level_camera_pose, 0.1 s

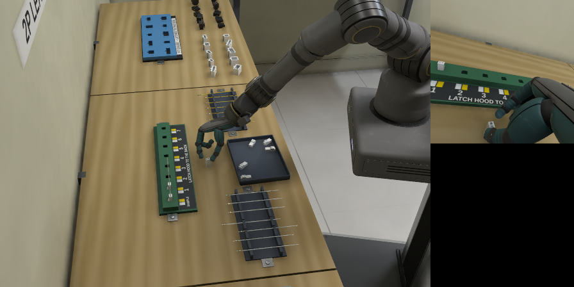R -23 814 957, -16 90 -40, -93 0 36, 9, tips 13 24 104, 13 55 106, 6 37 62. Base. Camera 1647, 0 63 78, 100 0 0
R494703489484590460407500536009t500500500i500500500m500500500 B500500500

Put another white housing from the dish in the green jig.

R495704489484597482426500567009
